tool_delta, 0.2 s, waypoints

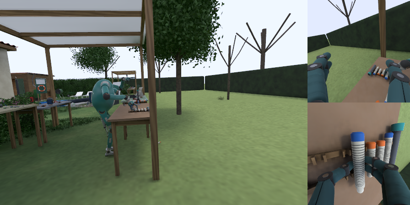R -286 376 2177, 58 82 7, 81 -58 12, 20, tips 0 -18 144, 12 19 146, -12 18 146. L -382 -91 2602, 75 7 -66, -65 25 -71, 126, tips 0 75 145, 12 -74 147, -12 -74 147. Base. Camera 1172, -1 13 99, 100 4 0

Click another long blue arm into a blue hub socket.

R509519479499503503485t500533480i500472487m500472487 L500500500 B500500500
